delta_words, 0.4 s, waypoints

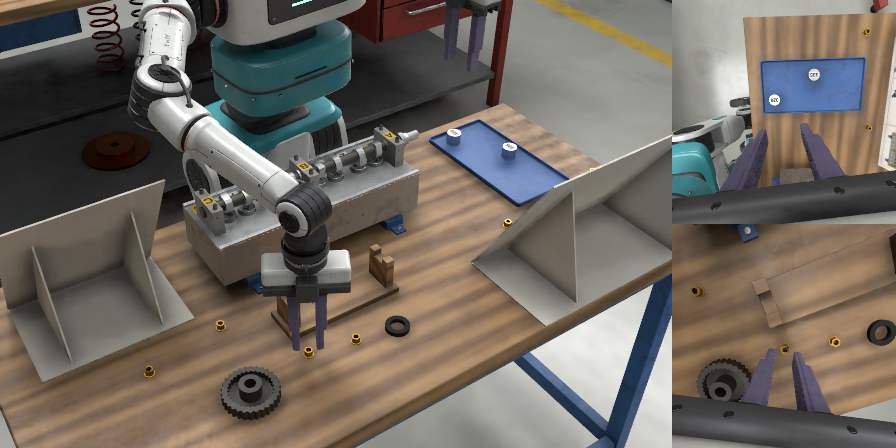R -43 953 902, 0 100 0, 100 0 7, 26. L 251 768 1496, 0 100 0, 64 0 -77, 50. Base. Camera 995, 0 62 78, 100 0 0

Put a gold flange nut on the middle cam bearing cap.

R left 1 down 23 away 6 cw 15 L right 0 B500500500
